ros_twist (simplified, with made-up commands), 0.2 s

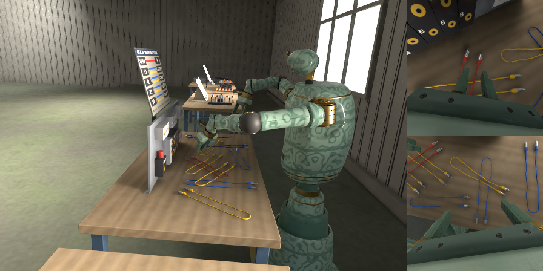R 387 -324 1068, 38 15 -91, 38 -93 1, 110. L 596 -18 939, 39 -40 -83, -70 -71 1, 27. Base. Camera 494 1472 1429, 5 -96 -27, -100 -6 4

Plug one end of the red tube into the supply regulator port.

right_twist: {linear: {x: 0.000, y: 0.000, z: 0.000}, angular: {x: 0.00, y: 0.00, z: 0.00}}
right_gripper: {position: 0.110}
left_twist: {linear: {x: 0.100, y: -0.162, z: -0.057}, angular: {x: -0.07, y: -0.07, z: -0.19}}
left_gripper: {position: 0.027}
cmd_vel: {linear: {x: 0.000, y: 0.000}, angular: {z: 0.00}}
